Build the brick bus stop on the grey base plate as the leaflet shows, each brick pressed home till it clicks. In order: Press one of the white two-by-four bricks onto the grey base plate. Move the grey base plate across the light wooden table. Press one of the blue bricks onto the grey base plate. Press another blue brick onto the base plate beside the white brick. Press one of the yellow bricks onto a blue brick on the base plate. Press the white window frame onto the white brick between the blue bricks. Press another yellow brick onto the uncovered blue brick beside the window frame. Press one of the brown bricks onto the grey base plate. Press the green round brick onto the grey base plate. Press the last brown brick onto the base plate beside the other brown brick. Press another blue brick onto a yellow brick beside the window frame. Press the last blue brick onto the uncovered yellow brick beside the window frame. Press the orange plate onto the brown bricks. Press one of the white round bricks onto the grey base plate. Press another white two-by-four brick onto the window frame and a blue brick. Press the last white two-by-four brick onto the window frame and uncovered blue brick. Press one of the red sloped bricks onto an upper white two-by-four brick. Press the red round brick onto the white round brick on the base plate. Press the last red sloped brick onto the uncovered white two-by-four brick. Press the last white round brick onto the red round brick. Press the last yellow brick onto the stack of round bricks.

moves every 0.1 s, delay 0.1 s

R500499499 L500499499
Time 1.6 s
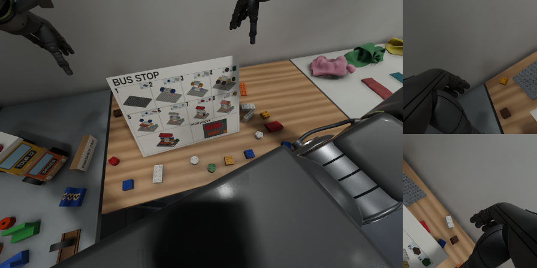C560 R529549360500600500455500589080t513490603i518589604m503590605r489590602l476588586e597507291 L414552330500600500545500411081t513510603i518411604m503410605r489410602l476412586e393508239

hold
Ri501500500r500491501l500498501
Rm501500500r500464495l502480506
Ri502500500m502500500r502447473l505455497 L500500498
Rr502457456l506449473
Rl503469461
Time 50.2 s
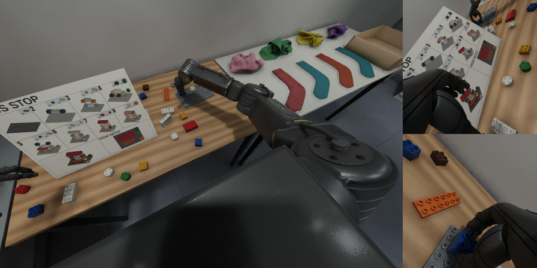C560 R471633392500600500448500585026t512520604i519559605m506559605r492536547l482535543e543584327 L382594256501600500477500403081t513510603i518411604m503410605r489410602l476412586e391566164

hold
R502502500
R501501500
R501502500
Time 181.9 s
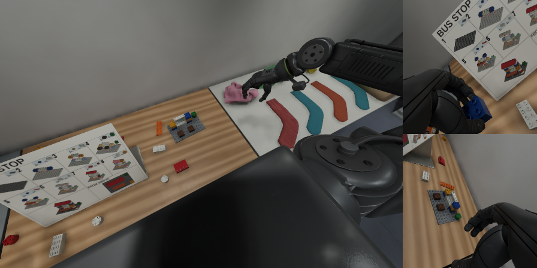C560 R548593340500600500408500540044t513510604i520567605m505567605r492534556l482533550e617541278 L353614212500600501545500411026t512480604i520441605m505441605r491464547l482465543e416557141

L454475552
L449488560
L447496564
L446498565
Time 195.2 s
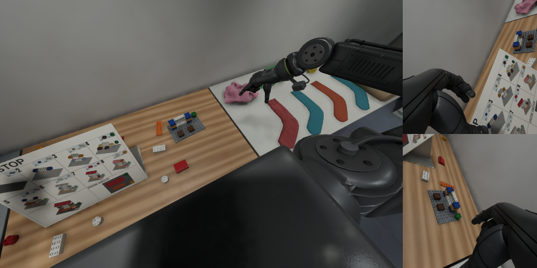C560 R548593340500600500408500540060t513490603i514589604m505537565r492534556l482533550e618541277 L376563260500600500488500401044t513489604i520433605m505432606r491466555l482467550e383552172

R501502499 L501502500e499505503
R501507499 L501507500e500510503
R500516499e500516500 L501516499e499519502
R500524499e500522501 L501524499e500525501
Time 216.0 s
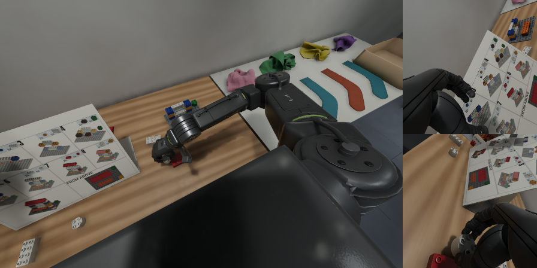C560 R466626294500600500401500490025t513520604i521556605m505558605r492534550l482534544e557575329 L377563260500600500488500401044t513489604i520433605m505432606r491466555l482467550e383553173

R538494562500518500500
R539494563500518500500
R539494562501518500500
R539494562501518500500r499501499l500500499
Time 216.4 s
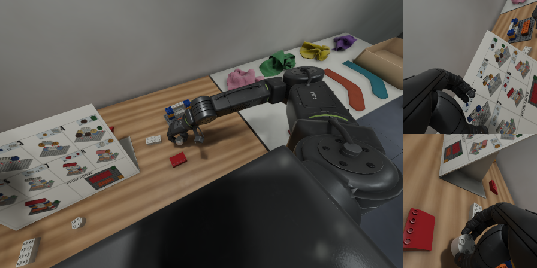C560 R477625314500600499400500509025t513520604i521556605m505558605r492535548l482535544e574569326 L377563260500600500488500401044t513489604i520433605m505432606r491466555l482467550e383553172

R539494562501518500500e531482486
R539495562500518500500
R538495562500518500500
R536502558500517500500
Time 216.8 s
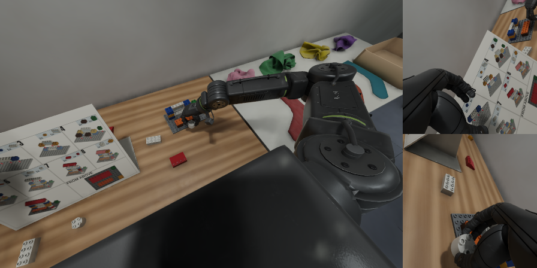C560 R488623331500600500403500526025t513520604i521556605m505558605r491536547l482535543e585563321 L377563260500600500488500401044t513489604i520433605m505432606r491466555l482467550e383553172

R532514551501516500500
R525524538501514500500
R515529522501510500500
R508525510
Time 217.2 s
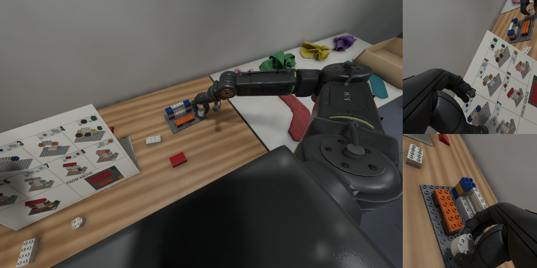C560 R498625349499600499410500543024t513520604i521556605m505558605r491536547l482535543e589562319 L377563260500600500488500401044t513489604i520433605m505432606r491466555l482467550e383553172

R503516503500503499500
hold
hold
hold
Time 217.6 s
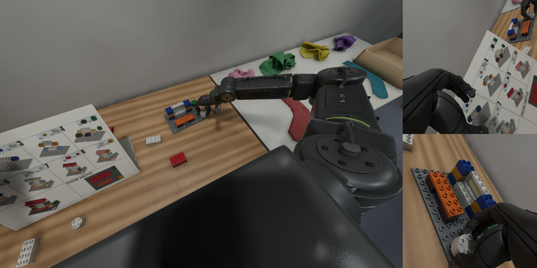C560 R501632353500600499413500549024t513520604i521556605m505558605r491536547l482535543e589565319 L377563260500600500488500401044t513489604i520433605m505432606r491466555l482467550e383553172

hold
R500502499501499500500
R500504499501498499500
R500505499t503521494i498490498r500501500
R500504499501499499500
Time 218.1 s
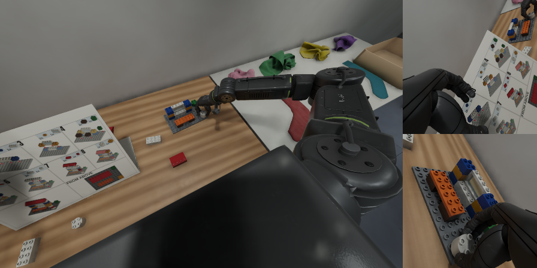C560 R501633353500600500413500549024t513520604i521556605m505558605r491536547l482535543e588565319 L377563260500600500488500401044t513489604i520433605m505432606r491466555l482467550e383553172

R500503499
R500503499
R501504500
R501505500
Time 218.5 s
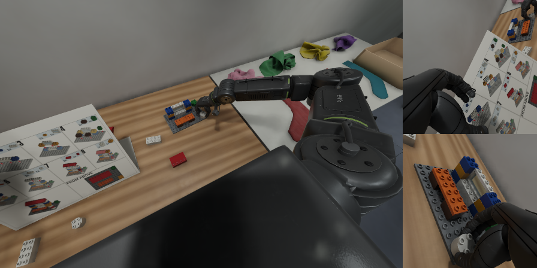C560 R501634353501600501412501548024t514520604i520557606m505558605r491536547l482535543e588566319 L377563260500600500488500401044t513489604i520433605m505432606r491466555l482467550e383553172

R501505500
hold
hold
hold
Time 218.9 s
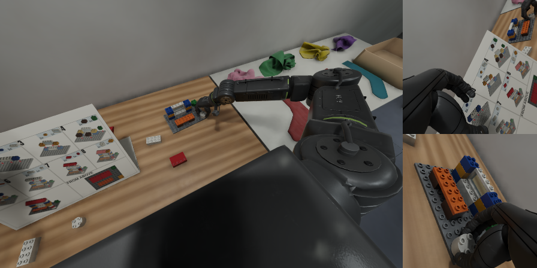C560 R501635354501600501412501548024t513520604i520557606m505558605r491536547l482535543e587566319 L377563260500600500488500401044t513489604i520433605m505432606r491466555l482467550e383553173

R501498499
R501493499
R501492499
hold
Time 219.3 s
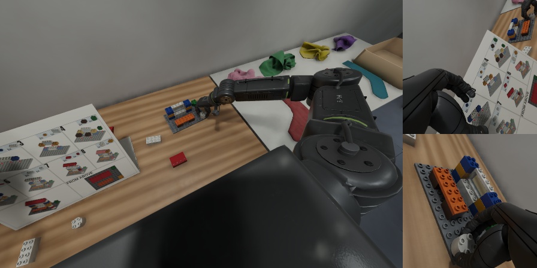C560 R501634353501600501412501548024t513520604i520557606m505558605r491536547l482535543e588566319 L377563260500600500488500401044t513489604i520433605m505432606r491466555l482467550e383553173

hold
hold
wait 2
R500502500
R500505500
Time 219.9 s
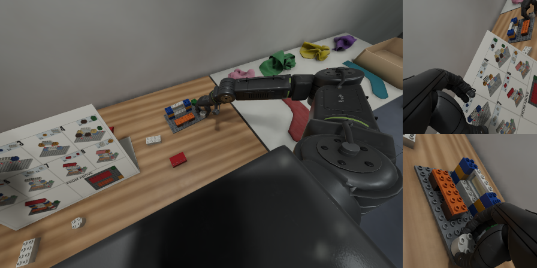C560 R501633353502600501412501548024t514520604i520557606m505558605r491536547l482535543e588565319 L377563260500600500488500401044t513489604i520433605m505432606r491466555l482467550e383553172

R501507500
R501508499
R501506499
hold
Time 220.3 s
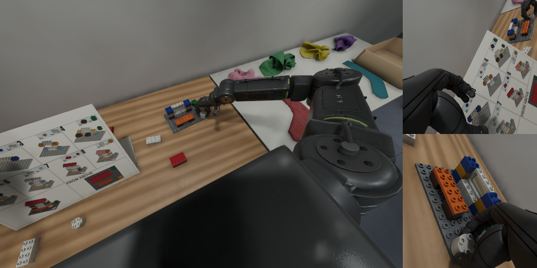C560 R501635353501600501412501548024t514520604i520557606m505558605r491536547l482535543e588566319 L377563260500600500488500401044t513489604i520433605m505432606r491466555l482467550e383553172

hold
hold
R501507499t503529489i497485495m499485494
R501511499t503531487i497483494m499484493
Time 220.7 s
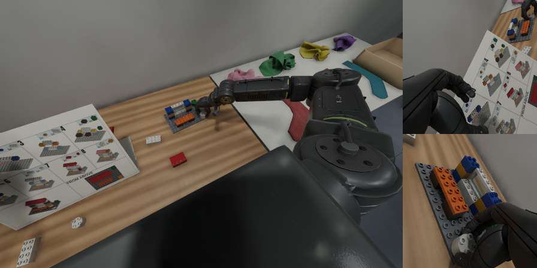C560 R501635354501600501412500548024t514520604i520557606m505558605r491536547l482535543e587566319 L377563260500600500488500401044t513489604i520433605m505432606r491466555l482467550e383553173

R501511499t503532487
hold
hold
Rm500486495
hold
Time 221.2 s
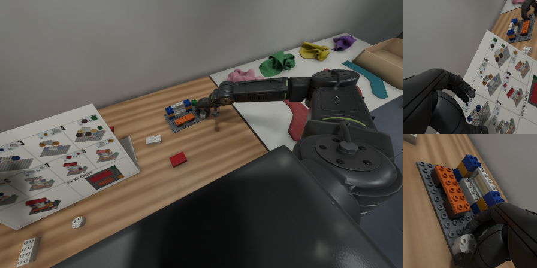C560 R501636354501600501412500548023t513520604i520555605m504557604r491536547l482535543e587567320 L377563261500600500488500401044t513489604i520433605m505432606r491466555l482467550e383553173

Rt503531487i498486495
Rt502524492i499489497m500490497 L501501500
R501503500t501508498i500496499m500496499 L500506496500504500500
R501500500t500499500i500501500m500501500 L498514490500508500500
R501499499t500499500 L496524483500513500500e510506483
R501499499t500499500i499503500m500502500 L494533477500518500500e513503479
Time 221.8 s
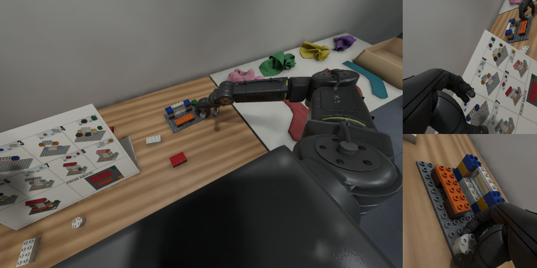C560 R501636354501600501412500548026t513518604i520555605m504558604r491536547l482535543e587567319 L376564259500600500484500401044t513489604i520433605m505432606r491466555l482467550e384553172

Rt500499500i500503500m500502500 L493539472500521500500e515499477
R501497499t500495500i500507500m500506500r500499501l500500501 L492543469500524500500e515494477
R502488499t500492500i500511500m500509500r500500503l501498502e502491501 L491544468500525500500e514492483
R504477498t500494500i500508500r500499504l500499503 L491545467500525500500e510489485
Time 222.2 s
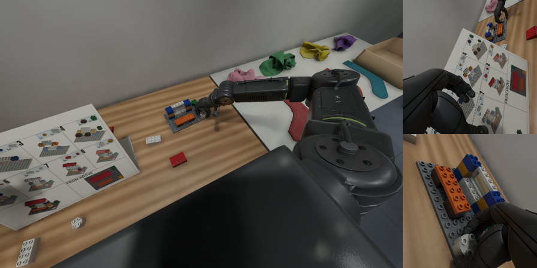C560 R501636353501600501412501548030t513517604i520559605m504560604r491536547l482535543e587567319 L374574253500600500467500406044t513489604i520433605m505432606r491466555l482467550e388554165

R513464496500499500500t500498500m501503500 L491545467500525501500e507488490
R525456493500498500500r500497504l500499505 L491546467500525501500
R538453489500497501500r500499504l501499504 L491546467500526501500
R549454486499496501500m500500501r500499503 L491546467500526501500
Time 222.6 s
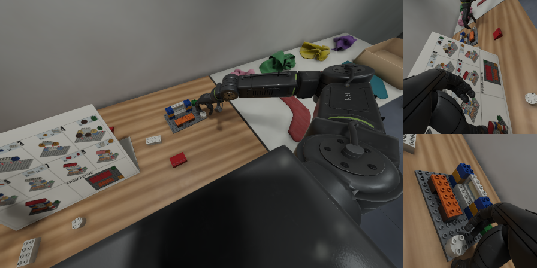C560 R503629353501600501412501548045t513511604i520568605m505568604r491535551l481534546e592561317 L371589243501600500443500418044t513489604i520433605m505432606r491466555l482467550e391551160

R555455484499496501500e531483471 L492545467500526500500e495482507
R558457484499496500500r500500501l500500501e543481450 L491546467500525500500e492479511
R560458483499496501500e540485445 L491546468499525500500e490481516
R560458482499496501500e536485443 L491546469500525501500e489491517
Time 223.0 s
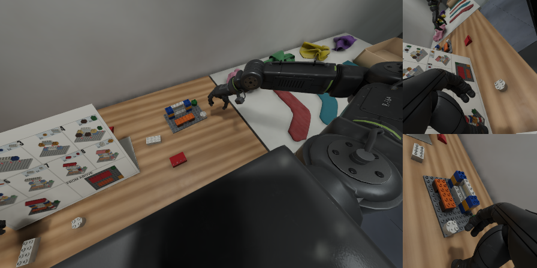C560 R517614349501600501410501544044t513511604i520568605m505568605r492534555l482532549e605554305 L368604232500600500422501437044t513489604i520433605m505432606r491466555l482467550e390547162

R557460483499496501500 L492545471500524501500
R553463484 L494543475500522501500
R544469487499497500500 L495537482500518501500
R534475490 L497530488499513501500
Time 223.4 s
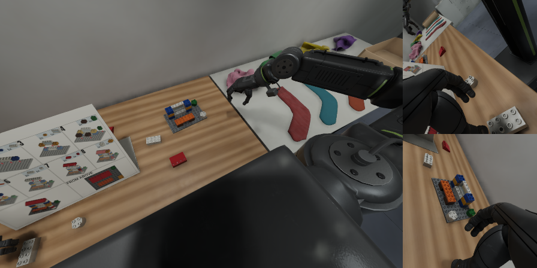C560 R537600344500600501409500541044t513511604i520568605m505568605r491534555l482532550e615550287 L365620222500600500407501462044t513489604i520433605m505432606r491466555l482467550e386546167

R522484494 L499520494
hold
L501504499500501500500
hold
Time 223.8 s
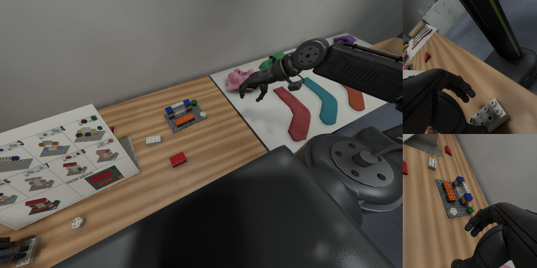C560 R546594341500600500408500539044t513511604i520568605m505568605r491534555l482532550e618548280 L364628219500600500404500473044t513489604i520433605m505432606r491466555l482467550e384548170

hold
R501500499
L500501500
L500508500
L499517501
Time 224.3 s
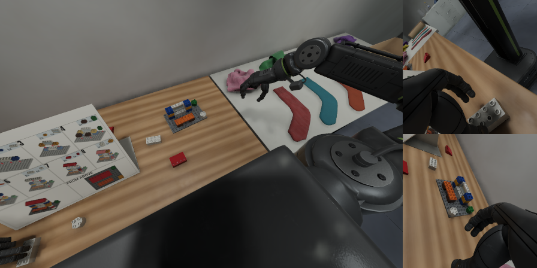C560 R546594341500600500408500539044t513511604i520568605m505568605r491534555l482532550e618548279 L364628219500600500404500473044t513489604i520433605m505432606r491466555l482467550e384548170

L499523501
L500524501
L500518500
hold
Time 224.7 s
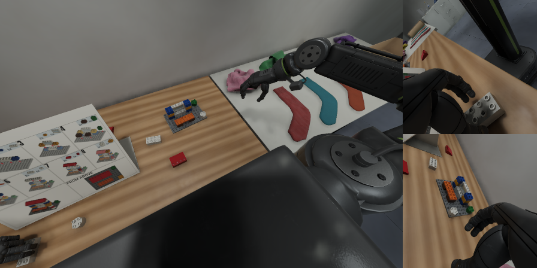C560 R546594341500600500408500539044t513511604i520568605m505568605r491534555l482532550e618548279 L364633220500600500404500473044t513489604i520433605m505432606r491466555l482467550e382550173

hold
hold
hold
Lt500497500i500503500m500503500
Lt500491500i500508500m500509500
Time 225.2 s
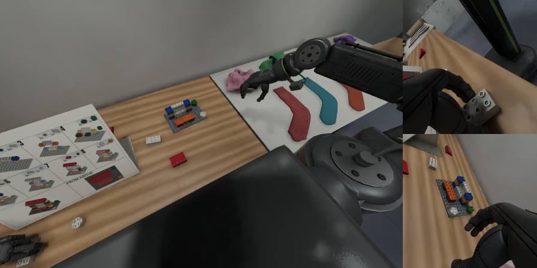C560 R546594341500600500408500539044t513511604i520568605m505568605r491534555l482532550e618548279 L364637220500600500404500473044t513489604i520433605m505432606r491466555l482467550e382550174

Lt500488500i500512500m500513500
Lt500489500i500511500m500511500
Lt499500500i500501500m500501499
Lt501488497i499505498m499505497r500500499l501500499
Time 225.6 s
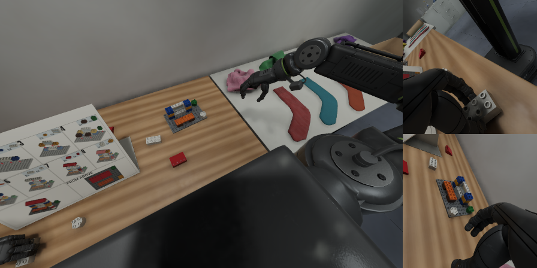C560 R546594341500600500408500539044t513511604i520568605m505568605r491534555l482532550e618548279 L364637220500600500404500473029t513482605i520441606m506441606r491466555l482467550e382550174

Lt503474492i498510497m499511495r500500497l501500498
Lt504466486i498516494m499516493
L501498500t504468487l501500498
L502489501500499500500t503468487i498518494m500518493r500500498l500500498
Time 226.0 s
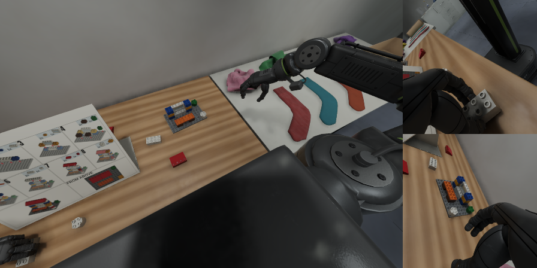C560 R546594341500600500408500539044t513511604i520568605m505568605r491534555l482532550e618548279 L364637220500600500404500473026t513481604i519442605m505442605r491466554l482467549e382550174

L504477504500498500500r500500498
L509463511501494500500r500500498l500500498
L515453519501490500500
L520446526500486500500i499517495m498517493r500500498l500499498
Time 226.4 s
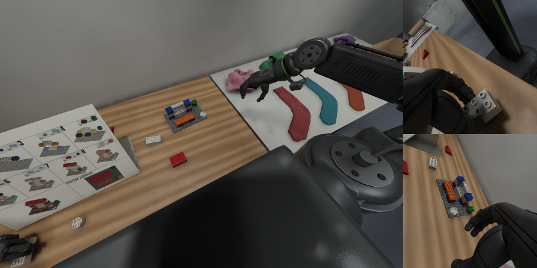C560 R546594341500600500408500539044t513511604i520568605m505568605r491534555l482532550e618548279 L365633221500600500404500472026t513480604i519442605m506442605r492466551l482467546e383549172

L524442530500484500500
L526441533500483500500
L527440534500483500500t503470488i498516495m499516494r500499498l500499499
L527440534500483499500
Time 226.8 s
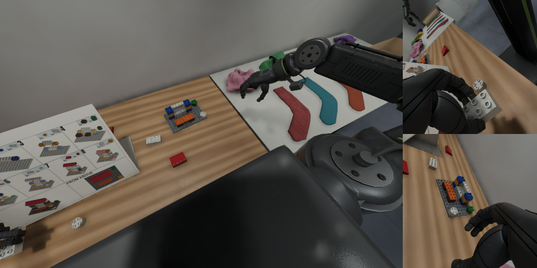C560 R546594341500600500408500539044t513511604i520568605m505568605r491534555l482532550e618548279 L371614230499600500410499456026t513480604i520442605m505442605r492466549l482466544e387544166

L527440535501483499500t503471489l500499499e505498494
L526440534501482499500r500499499e502500498
L526440535501482499500i498515495m500515494e499501501
L527440535501482499500t503472489r500499499e495503506
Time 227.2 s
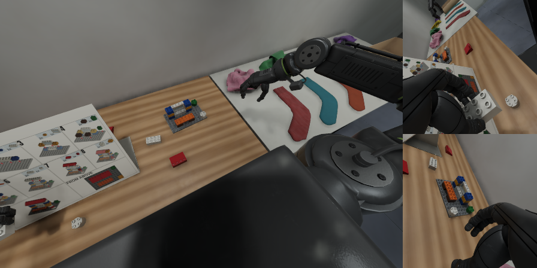C560 R546594341500600500408500539044t513511604i520568605m505568605r491534555l482532550e618548279 L378597240499600499418499442026t513480604i520442605m505442605r492465548l482465543e389542164

L527440535501483499500
L528441536501483499500
L530445539501483500500
L533454544500482500500
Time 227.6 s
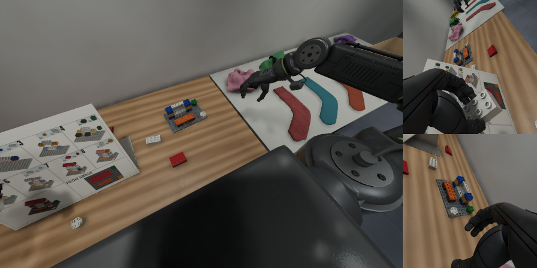C560 R546594341500600500408500539044t513511604i520568605m505568605r491534555l482532550e618548279 L388576252499600499433499426026t513481604i520442605m506442605r492464547l482465543e387543167

L537464549501482499500
L541477554501482499500
L543487557501482499500
Re499500500 L545495559501482499500e480511573
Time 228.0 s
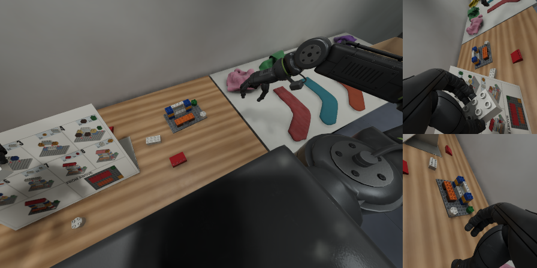C560 R546594341500600500408500539044t513511604i520568605m505568605r491534555l482532550e618548279 L398564267499600499448499415026t513481604i520442605m506442605r492464547l482465543e379547181

Re499500500 L545497559502482499500e486501574
L546499559502483500500
L546499559501483500500e499480572
L546500559501483500500e505468570
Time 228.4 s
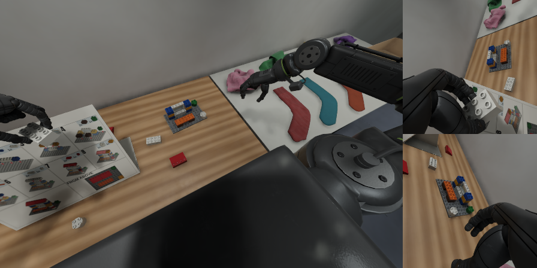C560 R546594341500600500408500539044t513511604i520568605m505568605r491534555l482532550e618549279 L412563286500600499465499406026t513481604i520442605m506442605r492464547l482465543e373550204

L545501559501482500500e512459567
Re500498500 L544506558501482501500e518457565
L542512557501482501500e524457562
L539523553501483501500e528465560
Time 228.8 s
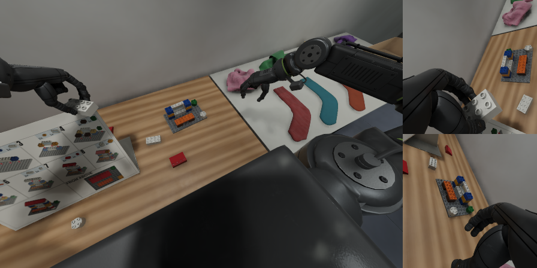C560 R546594341500600500408500539044t513511604i520568605m505568605r491534555l482532550e618549279 L426563305500600499484499401026t513481604i520442605m506442605r492464547l482465543e375539226

L536534550501483501500e530480559
L533544546501482500500e531495558
L531550543501482500500e533505557
L531553541501482500500e536505554
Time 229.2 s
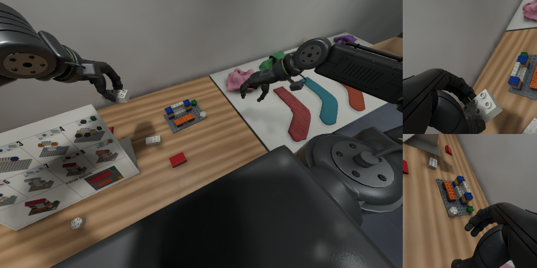C560 R546594341500600500408500539044t513511604i520568605m505568605r491534555l482532550e618548279 L438572321500600499502499400026t513481604i520442605m506442605r492464547l482465543e384531245

L530554540501483500500e540509553
L530554540501483500500
L529554540501483501500
L529555541501482501500t504471489
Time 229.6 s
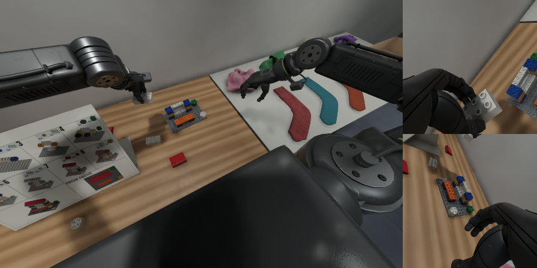C560 R546594341500600500408500539044t513511604i520568605m505568605r491534555l482532550e618548278 L448588335500600499521499402026t513481604i520442605m506442605r492464547l482465543e396533262

L529555540501482501500
L527553537501483500500e553533537
L525550533501485500500
L518543524501488500500
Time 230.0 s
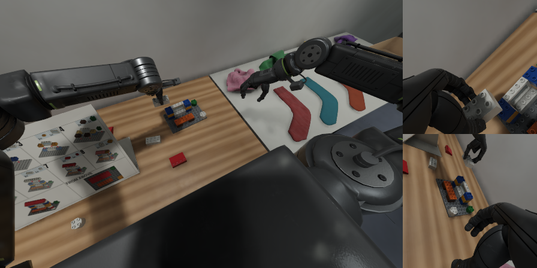C560 R546594341500600500408500539044t513511604i520568605m505568605r491534555l482532550e618548278 L458604348500600499539499408026t514481604i520442605m506442605r492464547l482465543e411543276

L512535516501492501500
L505524508501495501500
hold
hold
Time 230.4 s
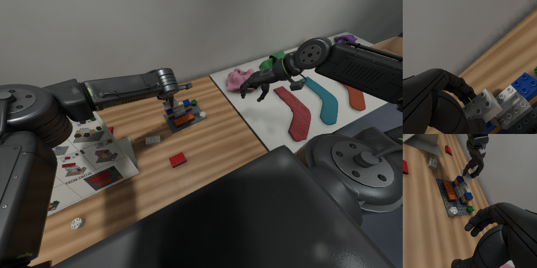C560 R546594340500600500408500539044t513511604i520568605m505568605r491534555l482532550e617548278 L463616354500600499549499413026t514481604i520442605m506442605r492464547l482465543e422551282

hold
hold
hold
hold
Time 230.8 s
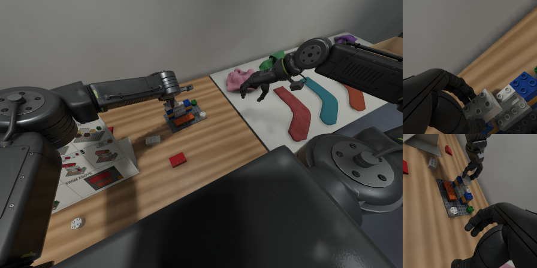C560 R546594341500600500408500539044t513511604i520568605m505568605r491534555l482532550e617548278 L463618355500600500550500413026t514481604i520442605m506442605r492464547l482465543e423552282

hold
L499499498
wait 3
L498501499
L498503499500499500500
L498505498
L499504498
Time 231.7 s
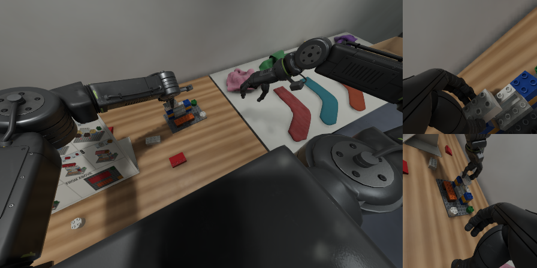C560 R546594341500600500408500539044t513511604i520568605m505568605r491534555l482532550e617548278 L462618355500600500550500413026t514481604i520442605m506442605r492464547l482465543e423552282

L500503498
L500503499
L500503499
L500504499
